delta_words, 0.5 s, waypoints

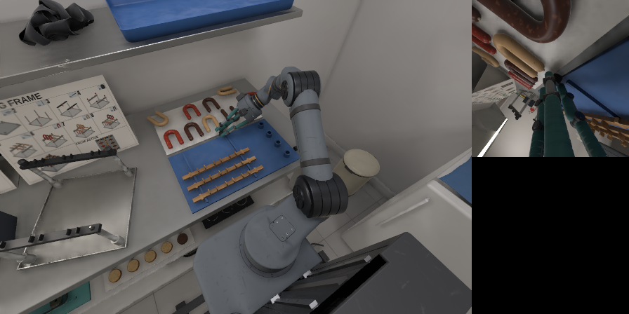R -68 634 614, -75 64 -16, 63 77 13, 26. Base. Camera 668, 0 81 59, 100 0 0

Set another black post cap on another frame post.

R left 4 up 20 near 3 close 11 B500500500
